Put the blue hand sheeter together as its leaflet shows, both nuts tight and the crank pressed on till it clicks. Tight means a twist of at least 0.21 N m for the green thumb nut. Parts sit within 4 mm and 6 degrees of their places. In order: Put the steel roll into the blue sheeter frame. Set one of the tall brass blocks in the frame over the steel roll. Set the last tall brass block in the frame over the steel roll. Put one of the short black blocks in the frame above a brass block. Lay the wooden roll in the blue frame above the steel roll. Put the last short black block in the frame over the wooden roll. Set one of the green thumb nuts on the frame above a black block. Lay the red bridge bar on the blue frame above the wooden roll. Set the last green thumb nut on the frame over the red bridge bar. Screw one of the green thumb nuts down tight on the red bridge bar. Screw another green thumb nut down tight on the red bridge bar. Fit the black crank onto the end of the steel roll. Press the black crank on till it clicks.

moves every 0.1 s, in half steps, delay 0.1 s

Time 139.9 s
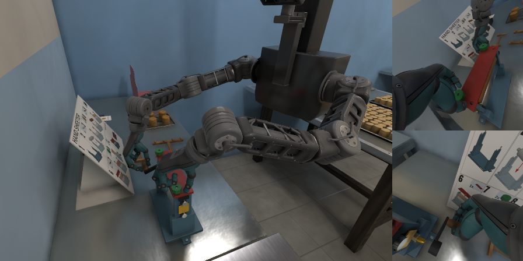C528 R455627413549587493418543463015t516532623i524562625m507562625r489543556e495577507 L489599357501600499597499475040t515482624i524427625m506426625r490458561e594572374

Lr500501505
hold
hold
R503506494487498496500t502529488i498486495m498484492e496506513 L509476489501498504500t500506500i500494500m500494500
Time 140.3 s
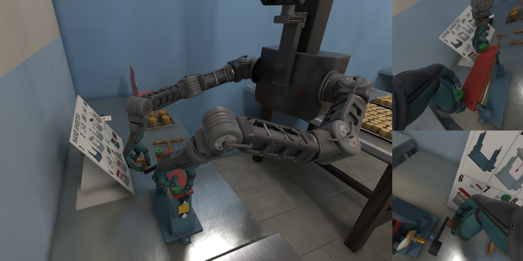C528 R455627413549587493418543463015t516532623i524562625m507562625r489543556e495577507 L489599357501600499597499475039t515480624i524427625m506426625r490459565e594572374

R506514489475498488500t501527489i498488496m498485493 L519452476501494510500
R507518487469500486500t501525490m498486493 L537446452503488520500t500505500
R509516486470500487500t502524491i498489497m498487494 L551458435504484527500
R507510487479500493500t502523491i498490496 L560472424504484527500e582526461
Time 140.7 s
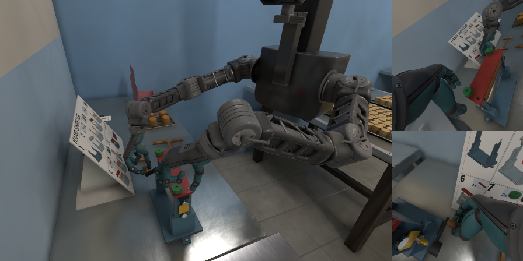C528 R457630410557579476422542453015t515532624i524562625m506562625r489543556e495582512 L497588346485599501598515484050t515486624i524421625m506421625r490459565e604574368

R506504489m499488495 L557480424504486527500
R501498490t502523492 L556486423504484527500
R500498492 L554488427504484527500
R501496496 L536492454503490517500
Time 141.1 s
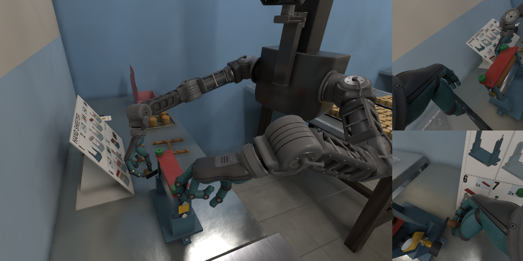C528 R458630408557578474422541452015t514532624i524562624m505562625r489543556e496583511 L507585331467594501594533495050t515486624i524421625m506420625r490459565e619580363

R503490497t502522492i499491497m500489495 L514498483
R500486497506500503500t503522492
R499486499513500504500
R497492497517500506500
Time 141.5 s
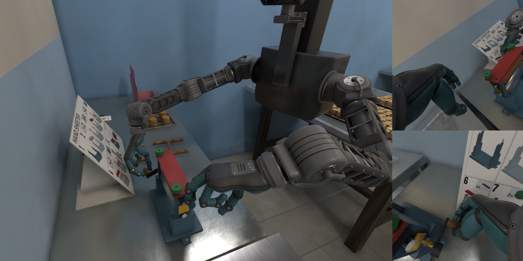C528 R458627408556580479422542455015t514532624i524562624m506562625r489543556e496581510 L508585330466594501594534495050t515486624i524421625m506420625r490459565e621581363

R497498497518500507500
R499502499518500507500
R506504500515500507500
R507500501513500507500
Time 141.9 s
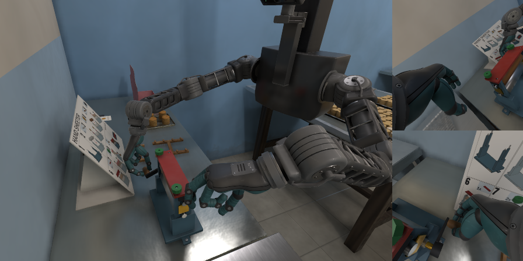C528 R458628408552585487420543459015t514532624i524562624m506562625r489543556e497578505 L508585330466594501594534495050t515486624i524421625m506420625r490459565e621581363

R508494500510500504500
R504492496
R501496493
R503498492
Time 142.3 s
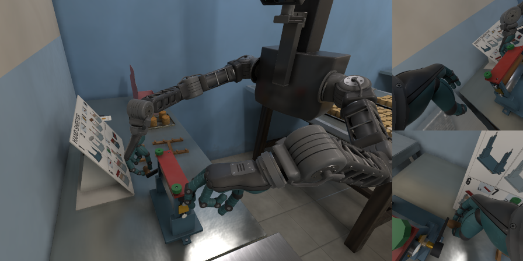C528 R458627407550586491419543461015t514532624i524562624m506563625r489543556e497576503 L508585330466594501594534495050t515486624i524421625m506420625r490459565e621581363

R501500493
R500500497
hold
hold
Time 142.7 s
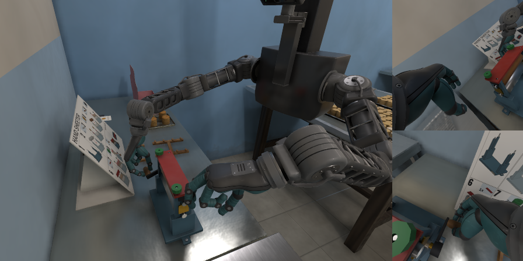C528 R459627407550586491419543461015t514532624i524562624m506563625r489543556e497576502 L508585330466594501594534495050t515486624i524421625m506420625r490459565e621581363

hold
hold
R501502501
hold
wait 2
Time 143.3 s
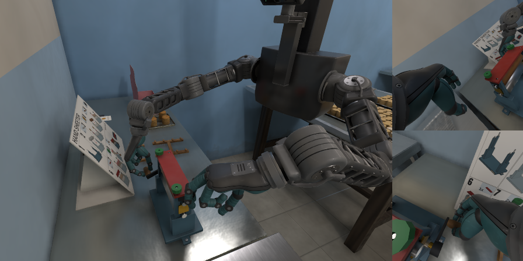C528 R459627407550586491419543461015t514532624i524562624m506563625r489543556e497576502 L508585330466594501594534495050t515486624i524421625m506420625r490459565e621581363

R501500496t503519494i499492498m500489495
R503500492t503515495i499494498m500490496
R506500489t502513496m500491496
R506502489t502512497i499495499m499492497
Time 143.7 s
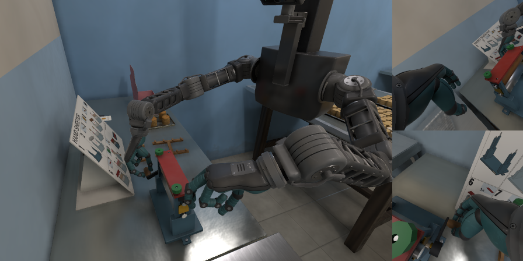C528 R459627406550586491419543461016t514532624i524562624m506563625r489543556e498576501 L508585330466594501594534495050t515486624i524421625m506420625r490459565e621581363

R507510493t502511497i499496499
R513520496t502510497m500493497
R518528502i500497499m500494497
R521530504t502508498
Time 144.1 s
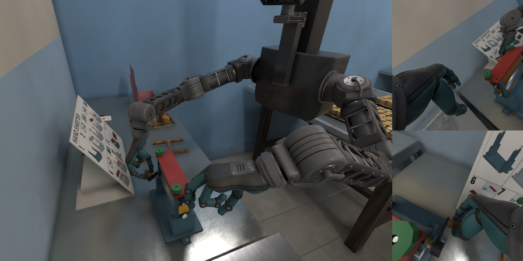C528 R461630406550586491419543461016t514532624i524563625m506563625r489543556e498578501 L508585330466594501594534495050t515486624i524421625m506420625r490459565e621581363

R521526507
R521524507e493510521
R523520506t502503500i500501501m501499500r500500501e494510520
R525520509t503503499i499501500r501499502
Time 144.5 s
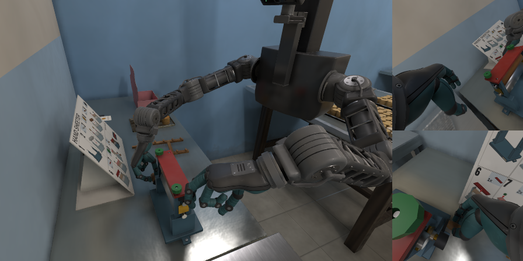C528 R465634407550586491419543461014t514532624i524561625m506560624r489543556e497580506 L508585330466594501594534495050t515486624i524421625m506420625r490459565e621581363

R530522510t503504499r501499503
R531518512t501506499i499499500m500499501
R531514512m500498500
R531514512t500503499i500499500m500498499
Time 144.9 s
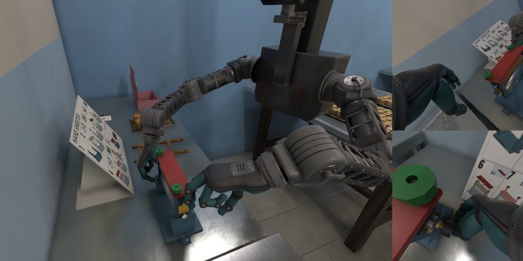C528 R470636410550586491419543461012t516534623i523560625m506561625r490542559e496583511 L507585330466594501594534495050t515486624i524421625m506420625r490459565e621581363

R523514509t500499500m500499499
Rt500497500i500502499m500501499r500500499
Rt500494501i500504500m500503500
Rt500492501i500506500m500505500
